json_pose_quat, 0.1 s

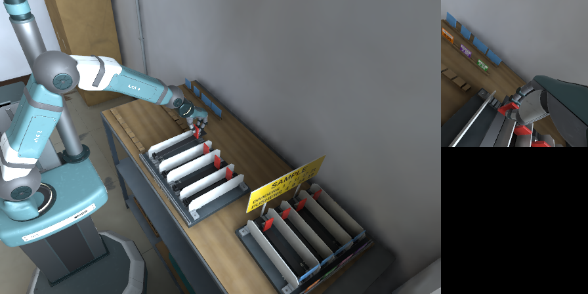R 47 603 138, -2 -3 -100, 3 100 -3, 1, tips 15 38 124, 24 53 125, 7 54 125. Base. Camera 778 112 948, -53 46 -72, 59 80 7
{"arm": {"position": [0.047, 0.603, 0.138], "rotation": [0.010, -0.017, -1.000, 0.016], "gripper": 0.001, "thumb": [0.015, 0.038, 0.124], "index": [0.024, 0.053, 0.125], "middle": [0.007, 0.054, 0.125]}, "base": [0.000, 0.000, 0.000]}

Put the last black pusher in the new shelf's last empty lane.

{"arm": {"position": [0.046, 0.602, 0.116], "rotation": [0.010, -0.020, -1.000, 0.018], "gripper": 0.000, "thumb": [0.017, 0.055, 0.118], "index": [0.022, 0.045, 0.123], "middle": [0.006, 0.046, 0.121]}}
